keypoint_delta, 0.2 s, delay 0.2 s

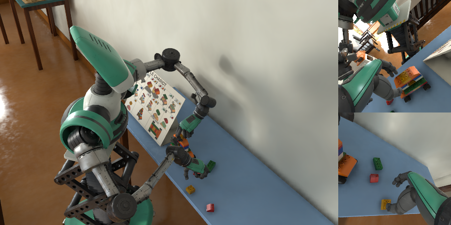R 150 1206 1027, 0 100 -1, 98 1 21, 57, tips 15 10 124, 23 83 126, 6 83 125, -10 40 66, -21 39 59. L 109 1142 1226, -1 100 -1, 88 1 47, 40, tips 15 -19 124, 24 -73 125, 6 -73 125, -10 -42 58, -22 -41 53. Base. Camera 1285, 2 63 78, 100 -3 0

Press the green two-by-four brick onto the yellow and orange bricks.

R547514565500500532501498470t500500500i500500500m500500500r500500500l500500500 L534483599506500499493500505t500501500i500499500m500498500r500502507l500501505 B500500500
